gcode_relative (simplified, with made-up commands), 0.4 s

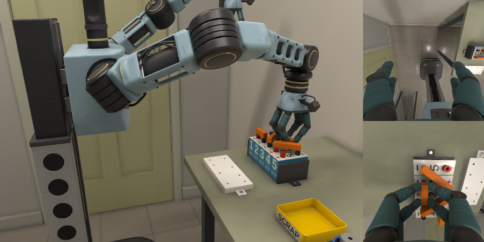R 543 -279 100, -4 0 -100, -100 -1 4, 9, tips 19 -10 130, 19 15 130, -19 14 130, -19 -11 130. L 549 152 360, 0 0 -100, 0 -100 0, 112, tips 19 66 131, 19 -66 131, -19 -66 131, -19 66 131. Base. Camera 55 -945 434, 24 91 -34, 96 -26 -2

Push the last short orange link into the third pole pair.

T1 G91 G1 X-2.1 Y1.5 Z32.2 A0.0 B0.0 C0.0 S61.0
T1 M100 (thumb) 0.0 -30.5 1.2
T1 M100 (index) 0.0 31.7 0.2
T1 M100 (middle) 0.0 27.5 0.4
T1 M100 (ring) 0.0 -28.3 1.3
T2 G91 G1 X0.6 Y-0.2 Z0.1
